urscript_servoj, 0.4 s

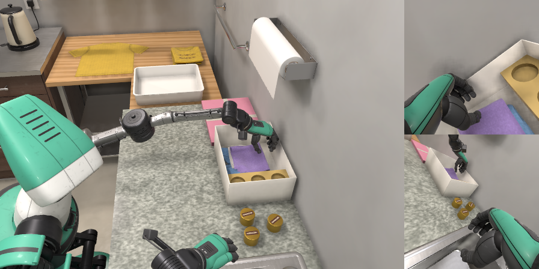R joints 136 73 -84 102 109 -67 -3, 585 -257 131, 14 16 -98, 79 57 21, 43, tips 15 18 124, 21 76 126, 4 76 125, -12 77 122, -28 79 109. L joints 129 12 -97 29 86 -56 20, 852 169 91, 20 0 -98, -98 0 -20, 28, tips 15 -25 124, 21 -68 125, 4 -69 125, -13 -69 121, -28 -71 109. Torso joints 73. Base. Camera 498 -669 890, 11 76 -64, 99 -13 0
servoj([2.3655, 1.2740, -1.4610, 1.7739, 1.9010, -1.1718, -0.0531]) # right
rq_move(140) # right
set_thumb([0.015, 0.018, 0.124]) # right
set_index([0.021, 0.076, 0.126]) # right
set_middle([0.004, 0.076, 0.125]) # right
set_ring([-0.012, 0.077, 0.122]) # right
set_little([-0.028, 0.079, 0.109]) # right
servoj([2.2587, 0.2083, -1.6924, 0.5096, 1.4935, -0.9856, 0.3559]) # left
rq_move(180) # left
set_thumb([0.015, -0.025, 0.124]) # left
set_index([0.021, -0.068, 0.125]) # left
set_middle([0.004, -0.069, 0.125]) # left
set_ring([-0.013, -0.069, 0.121]) # left
set_little([-0.028, -0.071, 0.109]) # left
set_torso([0.073])
set_base([0.000, 0.000, 0.0000])

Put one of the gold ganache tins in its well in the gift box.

set_thumb([0.015, 0.018, 0.125]) # right
set_ring([-0.012, 0.076, 0.122]) # right
servoj([2.3086, 0.1819, -1.6623, 0.4741, 1.5054, -1.0833, 0.3248]) # left
rq_move(181) # left
set_middle([0.004, -0.068, 0.125]) # left
